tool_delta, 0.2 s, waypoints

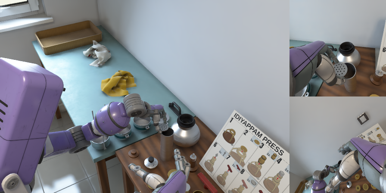R 21 542 423, -36 23 90, 93 5 36, 96, tips 15 -12 123, 21 106 124, 4 106 125, -13 107 122. L 66 839 841, 32 94 -11, -37 1 -93, 28, tips 14 -16 124, 15 -75 125, 6 -44 67, -10 -42 59. Camera 1855, -1 63 78, 100 1 0

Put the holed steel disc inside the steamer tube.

R500500500 L508500507500500500485t500494499i500507499m500500500r500500500
